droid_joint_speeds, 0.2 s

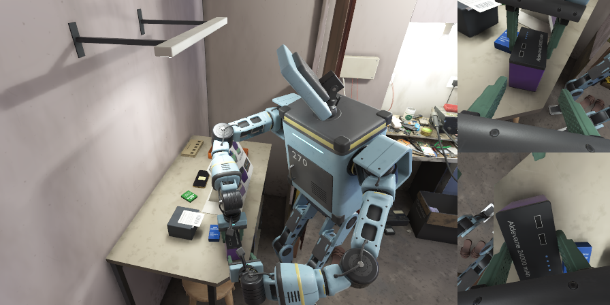R joints 102 8 -109 81 91 -70 5, 468 5 73, -1 1 -100, 93 -35 -1, 59. L joints 74 33 -75 66 -50 74 -96, 490 108 84, -30 -81 -50, -94 35 -1, 74. Torso joints 488. Base. Camera 833 641 973, -40 -73 -55, -87 49 -1

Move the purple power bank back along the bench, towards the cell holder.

[0.04, 0.02, 0.04, 0.05, 0.02, -0.05, 0.02, 0.54, 0.00, 0.00, 0.00, 0.01, 0.00, 0.00, 0.00, 0.33, 0.000, 0.000, 0.000, 0.00]
